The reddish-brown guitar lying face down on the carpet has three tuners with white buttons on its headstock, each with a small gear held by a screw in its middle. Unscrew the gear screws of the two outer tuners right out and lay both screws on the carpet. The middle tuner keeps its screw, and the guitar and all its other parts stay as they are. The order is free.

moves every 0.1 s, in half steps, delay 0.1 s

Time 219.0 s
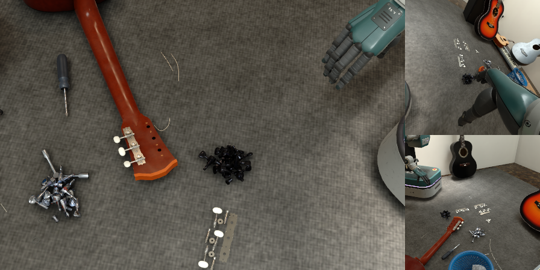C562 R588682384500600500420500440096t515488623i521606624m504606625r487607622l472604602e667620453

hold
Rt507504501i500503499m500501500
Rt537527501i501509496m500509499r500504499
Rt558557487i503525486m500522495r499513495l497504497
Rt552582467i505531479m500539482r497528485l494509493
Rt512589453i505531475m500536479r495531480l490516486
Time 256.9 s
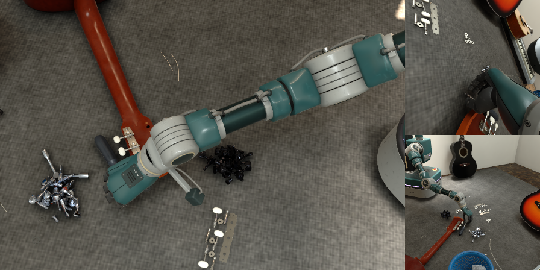C562 R481744341499597524416512447018t515531624i521563626m504563625r487564622l472566609e575681377

R500498500
hold
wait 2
R501502502
R501506502
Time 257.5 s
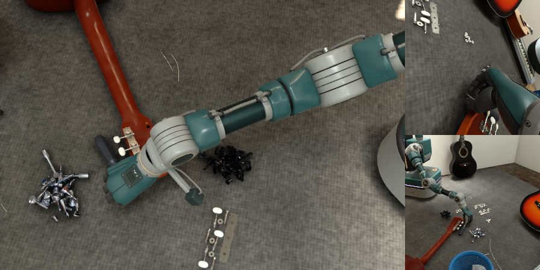C562 R481744341499597523416512447018t515531624i521563626m504563625r487564622l472566609e575681377

R500510500
R499508498
R502508499
R503508501
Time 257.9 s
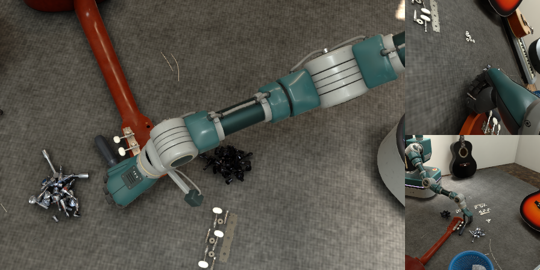C562 R481746341499597523416512447018t515531624i521563626m504563625r487564622l472566609e575681376

R501508502
R501498502
R503496501
hold
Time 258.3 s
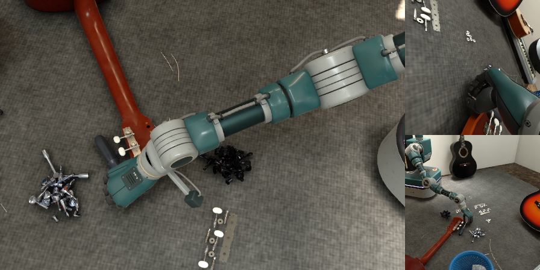C562 R481747341499597523416512446017t515531624i521563626m504563625r487564622l472566609e575681376

hold
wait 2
R500496500499498503500
R500494500t500502500i500496500m500497500r500497500l500497500
R501494502499500503500t500504500i500494500m500495500r500495500l500495500
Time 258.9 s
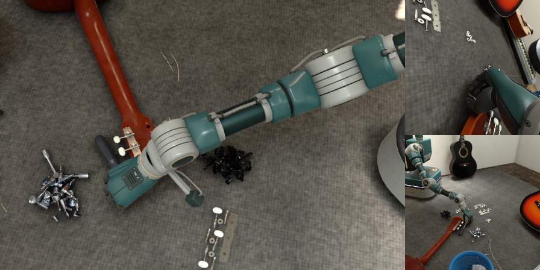C562 R481746341498597523417511446017t515531624i521563626m504563625r487563622l472565609e576681377

Rt500504500i500494500r500494500l500495500
Rt500504500i500494500m500495500r500494500l500495500
Rt500504500i500494500m500495500r500494500l501495500
Rt500504500i500494499m500495500r500494500l501495500
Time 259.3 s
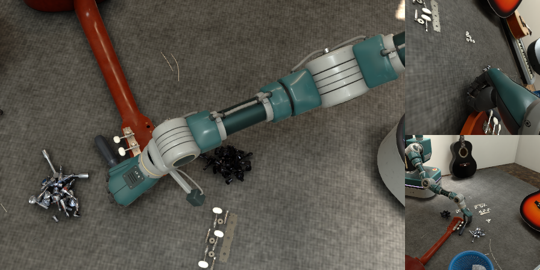C562 R481746341497597523416510446004t515536624i521554626m504556625r487555622l472558609e576682377

R500498500t500504500i500495499m500495500r500495500l500495500
Rt500502499i500497499m500500499r500495500l500494500
Rt500507497i500495498m500500499r500496500l500494500
Rt501512495i499492497m500499498
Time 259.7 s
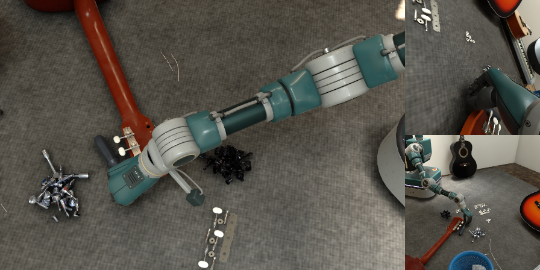C562 R481746342497597523416510446001t515537624i521553626m504554624r487550622l472552609e576682377

Rt501514495i499492497
Rt502512496i499491497
Rt502509497i499490496
Rt501507497i499493497m500499500r500503500l500503500
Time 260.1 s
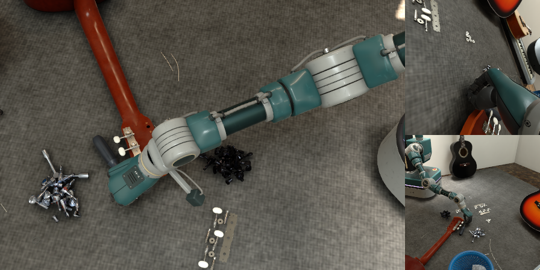C562 R481746341497597523416510446000t515543622i521551625m504552623r487548622l472550609e576682377

hold
Rl500503500
Rt502502499i500497498m500502500r500504500l500504500
R500498500t501494502i500505500m500507502r500509500l500507500
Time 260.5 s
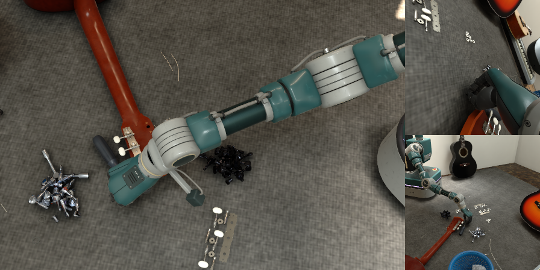C562 R481746341497597523416510446000t514543622i521551625m504552624r487552622l472553609e576682377

Rt501488503i500511501m500511502r500511500l500510500
Rt501488502i500511500
Rr500505500l500507500
Rt500496500i500503500
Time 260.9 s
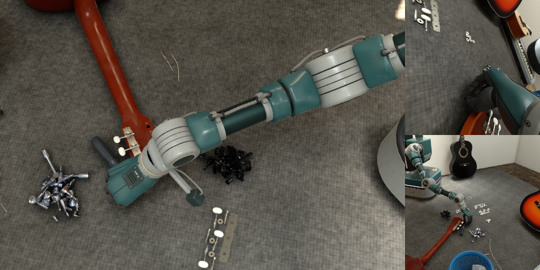C562 R481746341497597523416510446016t515532624i521562625m504563626r487562622l472563609e576682377

hold
R500498500498500501500
R501500502491500500500
R502504504486500499500
R502504504488500499500
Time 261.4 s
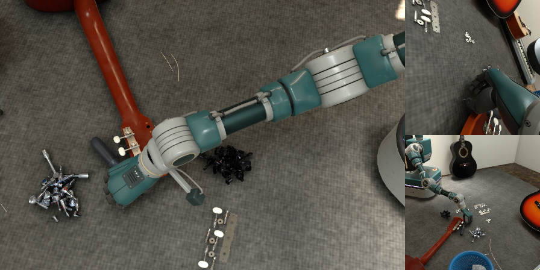C562 R481746341497598519416508446018t515530624i521563626m504563626r487563622l472566609e576682378

R501504502
hold
hold
Rt500500501
